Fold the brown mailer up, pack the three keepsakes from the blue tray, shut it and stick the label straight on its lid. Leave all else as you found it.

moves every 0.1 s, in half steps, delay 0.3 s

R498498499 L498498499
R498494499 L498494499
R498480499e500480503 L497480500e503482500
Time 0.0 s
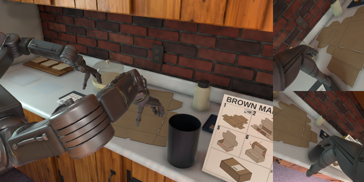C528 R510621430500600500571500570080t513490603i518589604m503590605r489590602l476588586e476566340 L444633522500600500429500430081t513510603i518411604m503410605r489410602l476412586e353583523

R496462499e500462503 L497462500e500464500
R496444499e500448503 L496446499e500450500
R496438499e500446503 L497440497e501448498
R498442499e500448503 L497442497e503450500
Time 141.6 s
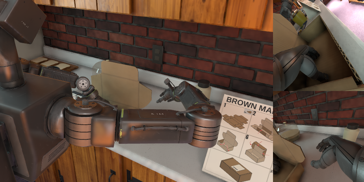C528 R528636496432566533545500589040t513513604i518566605m503566606r490566602l477568592e544597387 L459670503501600501403500523061t513499604i518425605m503425604r490424602l477423591e368601495

R441510487e503478497 L495524498i501498500
R448508464e506474480
R452506449t500498500m500501500r500501500l500501500 Lt498498500i500498500m499499501
R448508449
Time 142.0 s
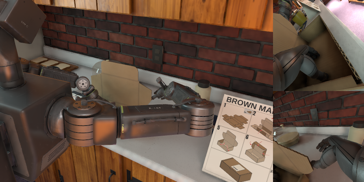C528 R519638501433564537548500588039t513514604i518566605m503566606r490566602l477568592e543594392 L458670503501600501403500523061t513498605i518425605m504424605r490424602l477423591e368601495

R440510461t501495500i499502500m500502500r500502500l500501500 Lt498497500i500497500
R438506493 Lm500498502
R441502520i499500500m500499500r500499500l500499500 Li501497500
R451502538t501493501i500499500m500499500r500499500
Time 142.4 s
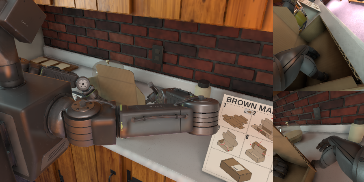C528 R510640493433564537548499588037t512516604i518566605m503567606r490567602l477569592e544591387 L458670503501600501403501523061t513498604i517425605m503424605r490424602l477423591e368601495

R462504542t501499501i500497500m500497500r500498500 Lt498496500
R472504535t501504500i500499500m500499499r500497500l500497500 Li500501500
R478502523t502512499i500496500m500498499r500495500l500495500
R483500515t502519497i500493499m500497499 Lt498495501i499502500
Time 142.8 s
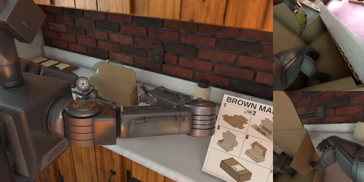C528 R501640497433564537547500588043t511511604i517566605m503566606r490567602l477568592e543595392 L459670503501600501403501523063t513498604i518422605m503425605r490424602l477423591e368601495

R486500513t502515497r500497500l500497500
R488502512t501503500i500499500m500499500
R490502511t500501500i500498500m500497500r500495500l500495500 Lt498495500
R492500510 Lt498494500
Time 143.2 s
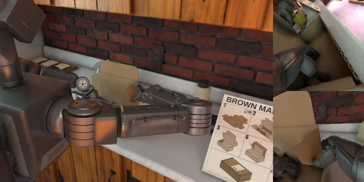C528 R498640500433564537548500588025t513524603i517560605m503563604r490562602l477563592e542596395 L458670503501600501403501523062t513498605i518424605m503425605r490424602l477423591e368601495

R492500510t501502500m500497500r500496500
R492500510t501502500i500498500m500498500r500497500l500498500
R492502510t502503500
Rm500498500l500498500
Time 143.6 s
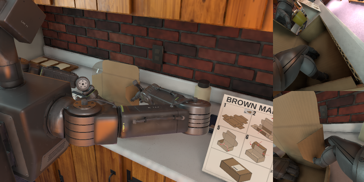C528 R497640501433564537548500588022t512524603i517559605m503560604r490557602l477559592e542597397 L458670503501600501403501523061t513498604i517424605m503424605r490424602l477423591e368601495

R498502505t502503500i500498500r500498500
R500502504t501503500m500498500l500498500 Lt497493500i501500500
R502502504t501504499
Rt501506499i500497500m500498500r500498500l500498500 Li501501500
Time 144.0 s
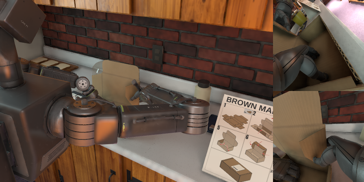C528 R496640502433564537548500588020t512526603i517557605m503558604r490555602l477557592e541597398 L458670503501600501403501523061t513498604i517424605m503424605r490424602l477423591e368601495

Rt501507498i500497499m500498500 Li500501500m500498502
Rt501508498i500496499m500497500r500498500l500498500
R501502502t501508498i500495499m500497500
Rt501509498r500498499 Lt497493501
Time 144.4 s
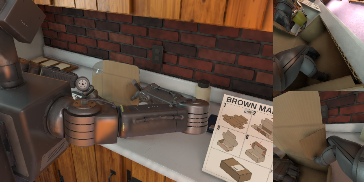C528 R496641503433564537548500588015t512528603i517555605m504556604r490554602l476555592e541597398 L458670503501600501403501523061t513497604i518424605m503424605r490424602l477423591e368601495

Rt501509497i500494498m500497499r500497499l500499500
Rt501509497i500494498m500496499l500498500
Ri500494498 Lm500499502
Rt500507498i500495499
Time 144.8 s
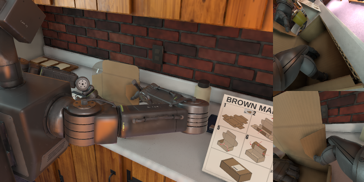C528 R496641503433564537548500588008t513532602i517553604m504553604r490552602l476553592e541598398 L458670503501600501403501523061t513497605i518425605m503424605r490424602l477423591e368601495

Rr500498500l501499500
Ri500495499m500498499l501499500
Rt500507498m500497499l500498500
R500500500r500498499 Lt497493500
R497498499r500497499
Rt499507498r500498499l500499500
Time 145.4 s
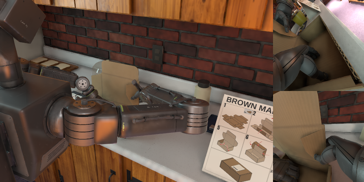C528 R496641503433564537548500588004t513534602i518550604m503551604r490550602l477551592e541598398 L458670503501600501403501523060t513497605i518425605m503424605r490424602l477423591e368601495

R497498497t500505498i500496499 Lt496493499m500500502
R497496497t500502499i500499500m500499500r500499500
R497496497t501500500i500501500m500501500r501500500l501500500
R495494498t501500500r500501500l500501500
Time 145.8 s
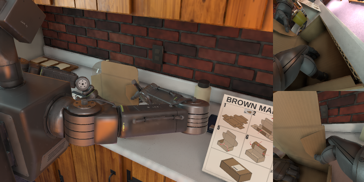C528 R496641502433564537548500588004t512534603i518550604m503551604r489550602l476550592e541598398 L458670503501600501403501523061t513497605i518425605m503424605r490424602l477423591e368601495

R495496498t501501500m500500499r500499500l501500500
R497496497t501501500m500500499r500500499l500501500
R498498496t501500499i500501500m500501500r500501499l500501500 Lt499497501m500499501
R501498493t501491500i500508500m500508500r500508499l500506499
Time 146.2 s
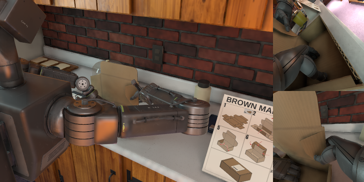C528 R495640502433564537548500588008t512531603i518552604m503552604r489552602l476552593e542598397 L458670503502600501403502523057t511494604i518425605m503425605r490424602l477423591e368601495

R507498490t502494500i500505500m500504501r500504500l501506499 Lt500499501m500498501
R511500491t502488500i500509500m500507500r500508500l502511499e505486491 Lt500500501
R513500490t502491501i500504501m500503501r500503501l501507499e504488489 Lt501501501
R518502487t502486500i500508501m500507501r500507500l500509500e506484484
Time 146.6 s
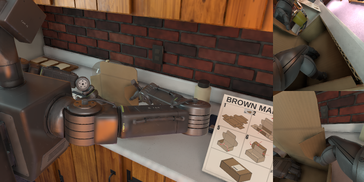C528 R495639500433564537548500588020t512525604i518557605m503558604r489557601l476557592e542597396 L458670503501600501403501523056t510493604i518425605m503425605r490424602l477423591e368601495

R527500481t501490500i500503500m500503500r500503500l500503500e507484477 Lt502502500
R535502480t501488499i500506500m500506500r500506500l500506500e507486472 L493524499498500501500t502503500
R539500480t499496500i500503500l500503500e506482475
R540500486t499501500 Lt503504500
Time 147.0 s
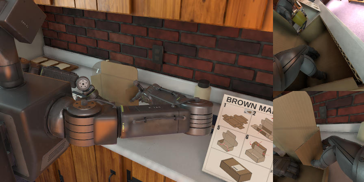C528 R499639498433564537548500588040t514511604i518565605m503564605r489564602l477566592e543595393 L459670503501600501403500523056t511494605i518425605m504425605r490424602l477423591e369601495

R537500490t499505501 Lm499497501
R524500495r500501500 L493524499t503505500
Lt504505500
Lt504506500
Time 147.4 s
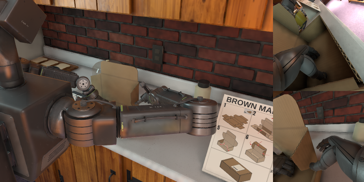C528 R505639495433564537548500588047t513508604i518568605m503567605r489567602l477570592e544592390 L459670503501600501403500523057t511494605i518425605m504425605r490424602l477423591e369601495

R498500501 Lt504506500i500499500m499496502
Lt505507500
Lm499495502
Lt505508500
hold
